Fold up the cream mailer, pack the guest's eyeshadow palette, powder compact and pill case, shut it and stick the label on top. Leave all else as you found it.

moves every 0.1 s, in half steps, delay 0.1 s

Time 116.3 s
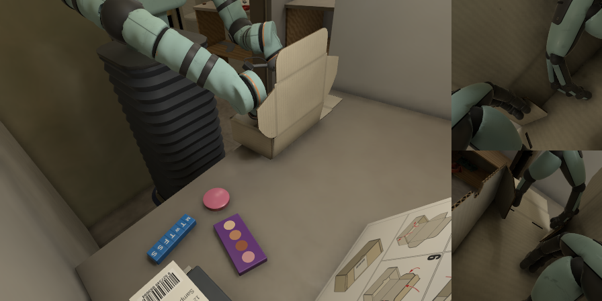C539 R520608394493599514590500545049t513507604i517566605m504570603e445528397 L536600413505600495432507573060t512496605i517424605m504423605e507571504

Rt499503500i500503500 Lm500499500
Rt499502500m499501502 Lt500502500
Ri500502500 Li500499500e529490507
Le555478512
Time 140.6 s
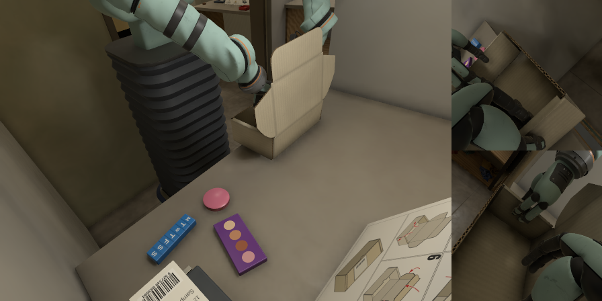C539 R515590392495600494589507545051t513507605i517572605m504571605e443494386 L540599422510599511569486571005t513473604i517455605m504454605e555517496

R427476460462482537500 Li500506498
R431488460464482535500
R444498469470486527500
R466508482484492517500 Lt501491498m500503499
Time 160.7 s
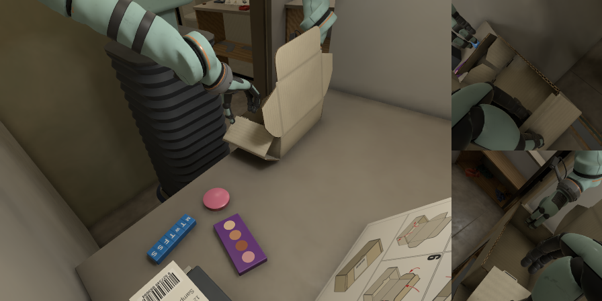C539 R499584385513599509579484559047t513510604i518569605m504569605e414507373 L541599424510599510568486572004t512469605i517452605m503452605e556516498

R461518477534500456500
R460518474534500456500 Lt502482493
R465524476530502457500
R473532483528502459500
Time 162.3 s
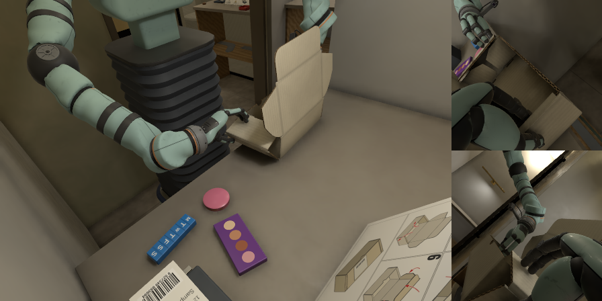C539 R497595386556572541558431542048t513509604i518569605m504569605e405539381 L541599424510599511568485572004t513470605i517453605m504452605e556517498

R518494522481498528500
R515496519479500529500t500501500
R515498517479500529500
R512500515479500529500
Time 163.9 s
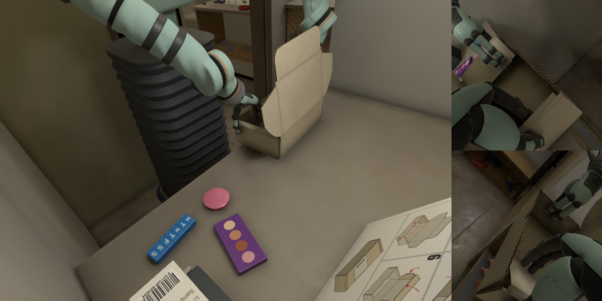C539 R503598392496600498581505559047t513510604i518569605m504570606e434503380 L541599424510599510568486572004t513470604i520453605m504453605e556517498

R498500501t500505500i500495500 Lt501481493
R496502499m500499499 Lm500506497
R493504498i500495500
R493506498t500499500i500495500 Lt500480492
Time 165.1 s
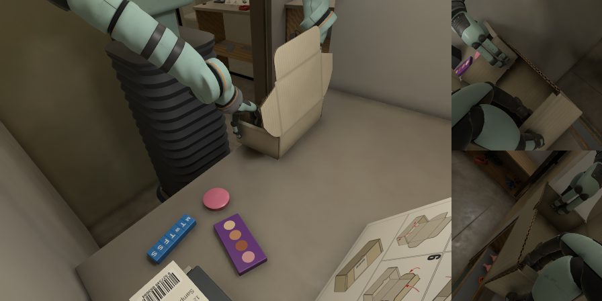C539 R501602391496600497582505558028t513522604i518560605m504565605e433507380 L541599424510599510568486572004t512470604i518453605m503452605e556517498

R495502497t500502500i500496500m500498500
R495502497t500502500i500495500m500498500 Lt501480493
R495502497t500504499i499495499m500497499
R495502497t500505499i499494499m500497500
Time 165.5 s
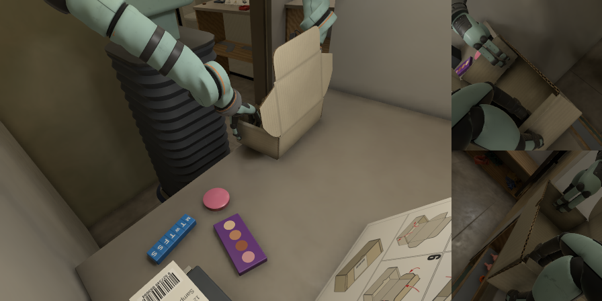C539 R500603390496600497582505558024t513524604i518558605m504562605e432508380 L541599424510599510568486572004t512469605i517452605m503452605e556517498

R495500497t500506499i499494499m500496500
R496498499t500506499i500494499m500497500
Rt500506499i500494499m500497500
Rt500506498i500493498m500496499 Lt502481492i500513495
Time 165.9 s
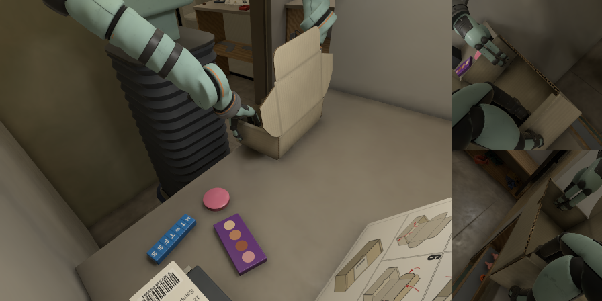C539 R500604389496600497582505558013t514530602i517554605m504558605e432508380 L541599424510599510568486572004t512469605i517452605m503452605e556517498

Rt500506498i500493498m500496499
Rt501507498i500493498m500496499
Rt501507498i500492498 Lt502482493m501508497
Rt501508497m500497499
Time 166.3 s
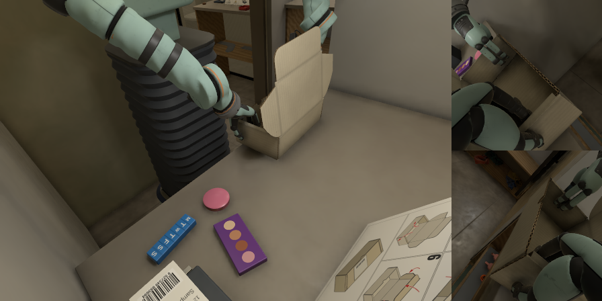C539 R500604389496600497582505558007t514533602i518550604m504554604e432508380 L541599424510599510568486572004t512469605i518452605m504452606e556517498

Rt501509497i499491497m500497499
Lt502487494i499509496m500503497
Rm500497499 Lt502493495i499503497m500498498
Rt501509497i500490497 Lt502496495i499501496m500496497
Rm500496499 Lt502498496i499500497m500495498
Rt501510496 Lt502500498i500499498m500495499
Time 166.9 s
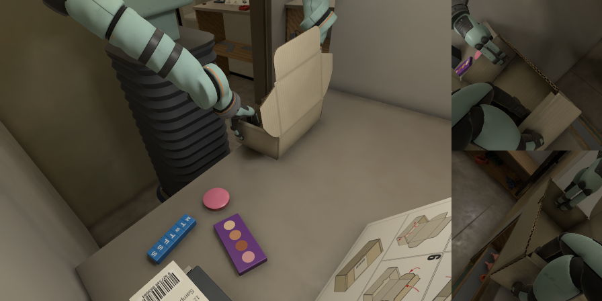C539 R500604389496600497581505558006t513533602i517550604m504554604e432508380 L541599424510599510568486572007t513469602i517450604m504449603e556517498

Rt502511496 Lt501502500i500499500m500496502
Lt501503501i500498500m500497502
Lt500504502i500498501
L498486501t499506503i501497502m500499501
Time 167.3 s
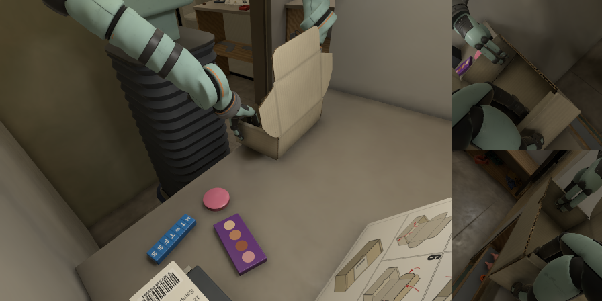C539 R500604389496600497582505558006t513533603i518549605m504553604e432508380 L541599424510599511568485572012t514471602i517448603m504444604e556517498

L498462501t499506502i501496502
L497446503t499504501
Rt501507498i500494498m500498500 L499442502
L498452501
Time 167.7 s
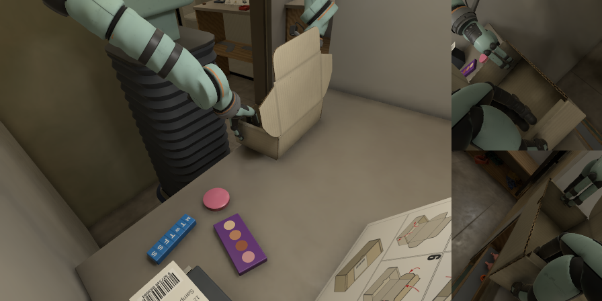C539 R500604389496600497581505558006t513533603i518549605m504553604e432508380 L541590424510599510568485572021t513477604i518444605m504443605e558510500

L498474501
Rt501508497i499493498
hold
hold
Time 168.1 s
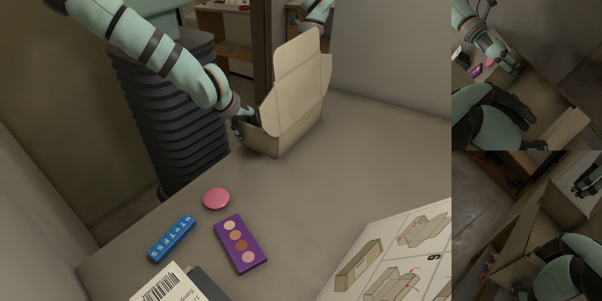C539 R500604389496600497582505558006t513532603i518550605m504553605e432508380 L541586424510599510568485572021t513478604i518444605m504443605e558509500

hold
L480494470491494506500t500498500i500501500m500502500
L461492438483486513500t500496500i500504500m500505500e487518468
L452494428479482514500
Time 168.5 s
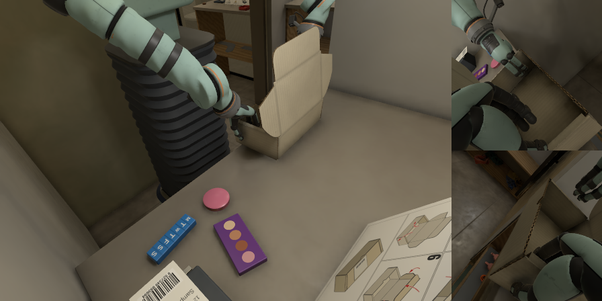C539 R500604390496600497581505558006t513532603i517550605m504553605e432508379 L537585417505600505565493576018t513476604i518445605m504445605e557510497

L451494426477482514500t500496500i500504500m500505500
L454492428477482514500t500497500i500504500m500505500
L454492429477482514500t500497500i500504500m500505500
L452494430477482514500t499497500i500504500m500505500
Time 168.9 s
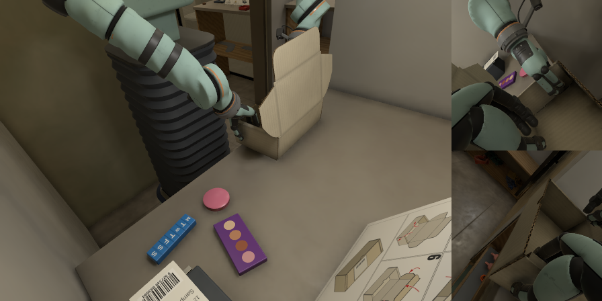C539 R500604389496600497581505558006t513532603i517550605m504553605e432508379 L526585400494599489554513583009t513472604i518450605m504451605e553517490

L452494430476482513500t499497500i500504500m500505500
L456498437480484512500t500496500i500504500m500505500e469522461
L461502446484488509500t500496500i500505500m500505500
L467508461491492505500t500496500i500505500
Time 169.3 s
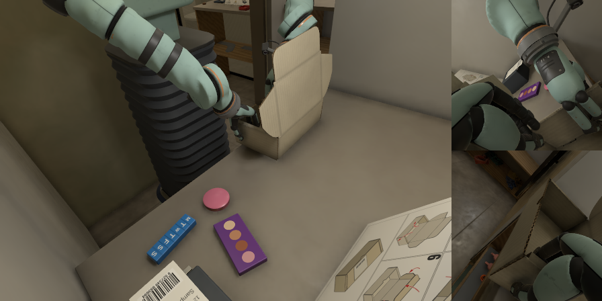C539 R500604389496600497582505558006t513532603i517550605m504553605e432508380 L517585385487596474542529586000t513468604i518454605m504457606e546521482

L474512472t500496500
L477514477t500496500
L479514483t500496499i500504499m500501499
L485506492t501487495i499510496m500504497
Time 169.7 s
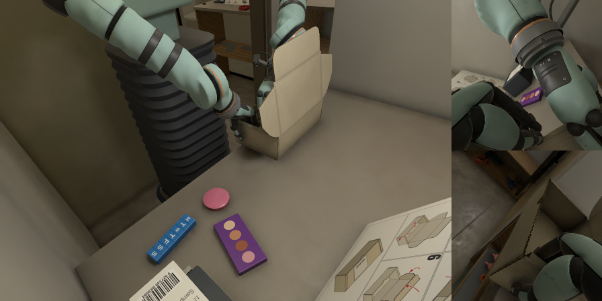C539 R499604389496600497582505558006t513532603i517550605m504553605e432508380 L512588379487595473541530586000t513466605i518457606m504458606e541526477

Lt501494498i499506498m500502499
Lt501497499i499503499
hold
L499498502t501497499i500504499
L498504501
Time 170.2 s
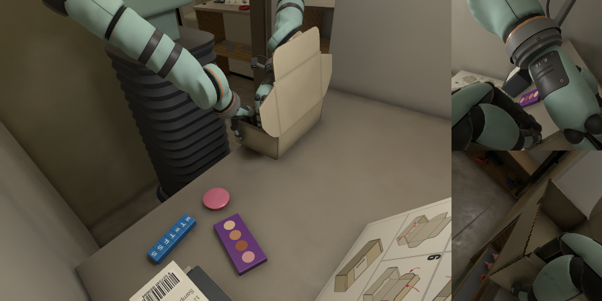C539 R499604389496600497581505558006t513532603i517550605m504553605e432508380 L512589379487595473541530586000t512465604i517458606m504459605e540526476

L496512501t501497499i500503499
L497512503
R499498502 L499508502
L499512502t501494498i499506498m500502499
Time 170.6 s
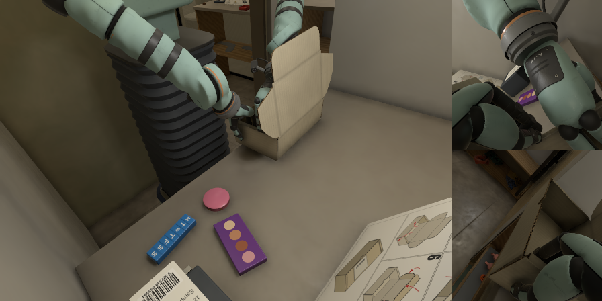C539 R499604389496600497582505558006t513532603i517549605m504553605e432508380 L511590379487595473541530586000t512464604i518457606m504459605e539528476

R501500502t502510497 L499516502t501493497i499507497
R500500500t502511496i500491497m500497499 L498518501
Rt503513495 L498522501500500500500t501495499i499506498m500504499
R500500500t503514494i500490496m500496499
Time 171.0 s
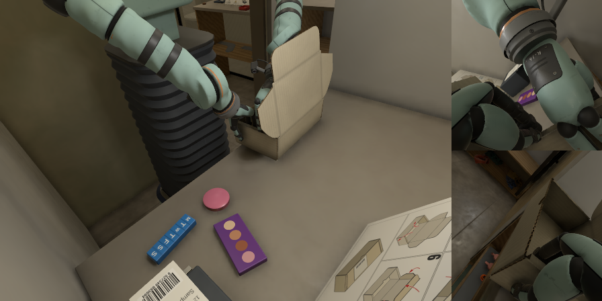C539 R499604389496600497581505558006t513532603i518549605m504553605e432509380 L511591379487595472541531586000t512463603i518458605m504458605e538530477

hold
hold
Ri499490496 Lt501494497i499508497m500505498
Rt502511496i499492497m500497499 Lt501492497
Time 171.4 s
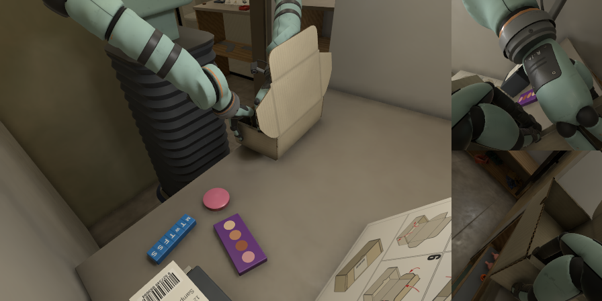C539 R499604389496600497581505558006t513533603i518549605m504552605e432509380 L511591379487595472541531586000t512463604i518457606m503459605e538530477

Rt501504499i500497499m500499500
Rt500499500i500501500m500501500 Lt502490496i499509496m501505498
Rt500499500i500501500
Rt500498500i500502500m500502500 Lt502488495i499510496m501506498
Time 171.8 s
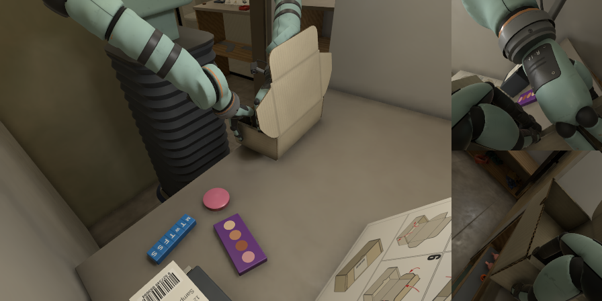C539 R499604390496600497581505558008t512531603i518550605m504553605e432509380 L511591379487595472541531586000t512463604i517458605m503459605e538530477

Rt501498500i500503500m500503500 Lt502487495i499511495
Rt501494500i500507500m500506500 Lt502486494i500512495m501507498
Rt501488501i500510500m500508500
Rm500505500 Lt503484493i500513494m501507497
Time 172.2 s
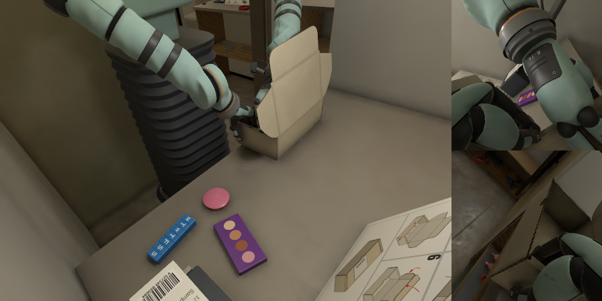C539 R499604390496600497581505558016t513527603i518555605m504557605e432509380 L511591379487595472541531586000t512464604i519459605m503459605e538530477

Rt500492501m500503500 Lt503483492m501508497
Lt503482492
Lt503481491i497511494
Lt504480491i498512494m500508497
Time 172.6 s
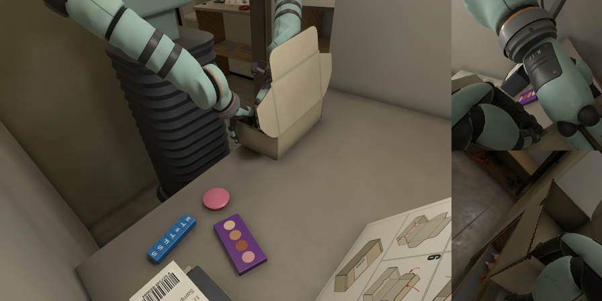C539 R499604390496600497582505558031t513518604i518561605m504562605e432509380 L512591379487595471541531586000t512463603i518461604m504459604e538530477

Lt504479490i498513493m500509496
L497516503t504479489i498514493
L498506501t505478488i498515492
L500494500t506477488
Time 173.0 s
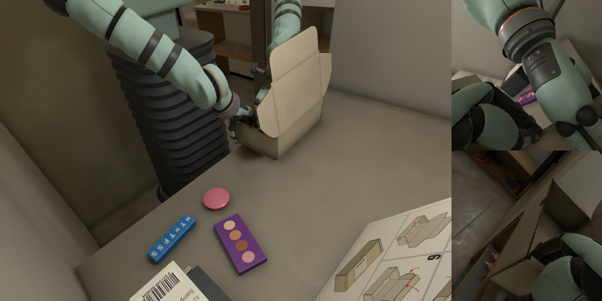C539 R499604390496600497582505558032t513517604i518561605m504562605e432509380 L511591379487595472541531586000t510462603i517463604m502461604e538530477

L498482501m502509496
L496474501t506478487i498514492m502507495
L497480505t505479489i498513493m502507495
Lt505478487i498514492m500508494
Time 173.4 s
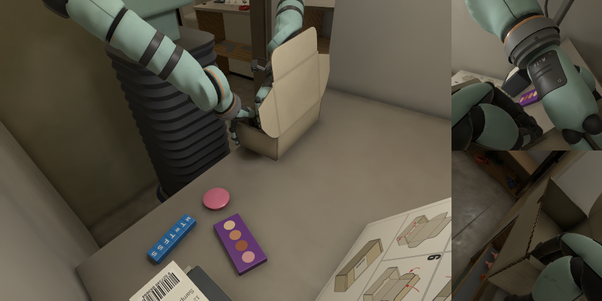C539 R500605389496600497582505558032t513517604i518561605m504562605e432508380 L512589378487595472541531586000t511460602i518463603m505459605e540526476

L497494505m498509495
hold
Lt505478488
Lt504485492i499510495m497506496
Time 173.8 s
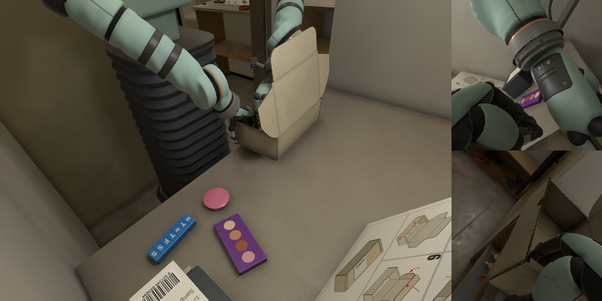C539 R499604389496600497582505558032t513517604i518561605m504562605e432509380 L511588379487595472541531586000t512460602i518463604m507458605e540526477

Lt503493496i500504498m497504498
R499498504 Lt502501499i501499501m497500500
L499496502t502504500i502497501m499499501
Li501497501
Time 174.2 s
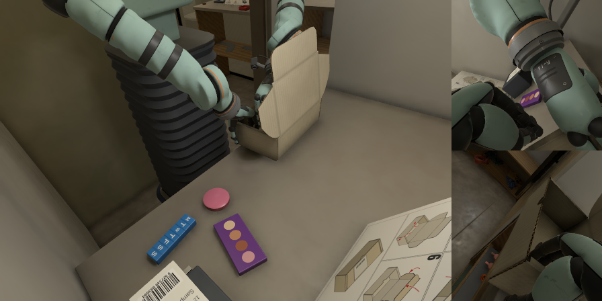C539 R500605389496600497582505558032t513517604i518561605m504562605e432509380 L511588379487595472541531586000t511461602i519462604m503459605e540526477

Lt501503500i501498501
hold
L497502503
L495510505
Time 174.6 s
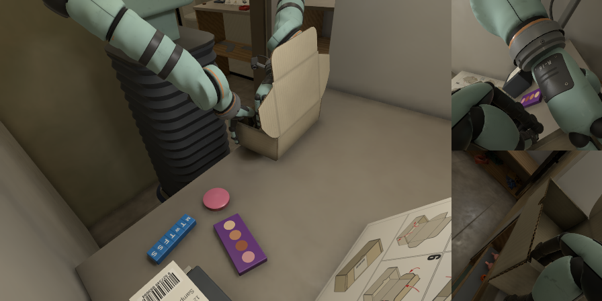C539 R500605389496600497582505558032t513517604i518561605m504562605e432509380 L511589378487595472541531586000t511463601i520459605m503458606e540527476

L496514507
L497512505
L497510503
L497510505m500501500
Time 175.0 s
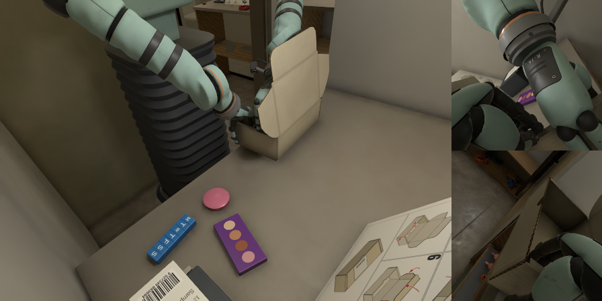C539 R500604389496600497582505558032t513517604i518561605m504562605e432509380 L511591379487595472541531586000t511463601i520459605m503458605e539529477

R500498500 L499516504
L499520502
L499522504t501500501
Lt502497500i499503499m501504500
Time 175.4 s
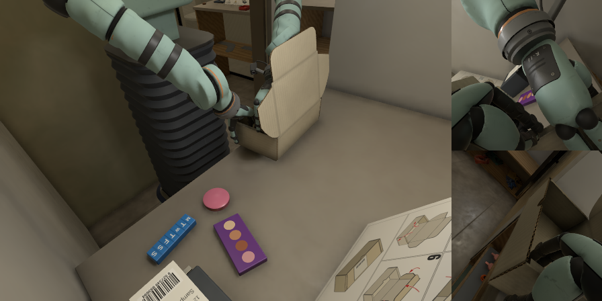C539 R499604390496600497581505558032t513517604i518561605m504562605e432509380 L511591379487595471541532586000t511464601i520459605m503458604e538530477

L499518504
L499510504t502495499i498504498
L497504505t502494499m501505500e501492496
L497502505t502493498i498505498m500505499
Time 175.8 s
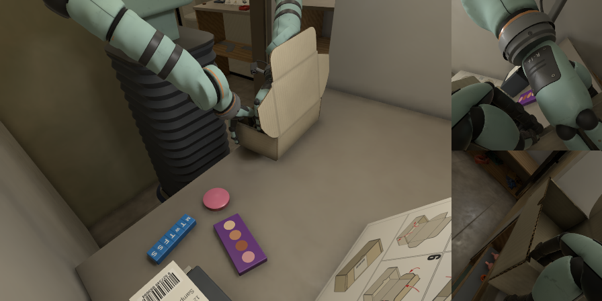C539 R500605389496600497582505558032t513517604i518561605m504562605e432509380 L511591379487595472541531586000t511462602i519460605m503458605e539529477

L497500505t502497500i499503499m500502499
L497500505t502495499i498505498m500502498
L497498505t502494499m501503498
Lt503493498i498506497
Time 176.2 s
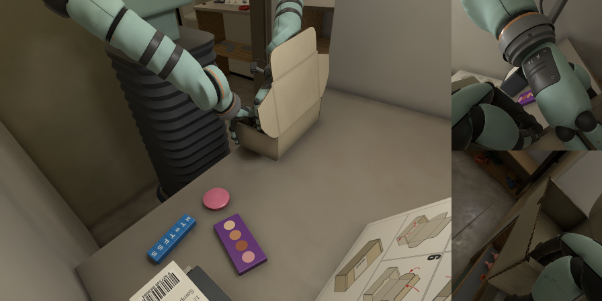C539 R500605389496600497582505558032t513517604i518561605m504562605e432509380 L511591379487595472541531586000t511461603i518459605m503458605e539528477

L499496502t503493498i499507497
L499494502t503492497i499508497m500505498
L499488502t503491496i499509496m500505497
L499480502t504490496i499510496m500506497
L497480503t504489495
